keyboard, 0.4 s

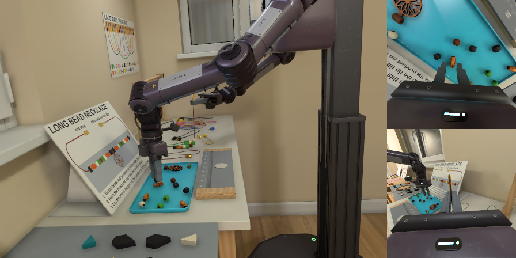R -16 209 1324, -77 0 -64, -64 1 77, 4. L -152 374 921, -1 100 0, 53 0 -85, 24. Base. Camera 417, -2 24 97, 100 8 0

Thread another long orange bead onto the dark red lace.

R> x4 L> d1 f24 s1 q1 l1
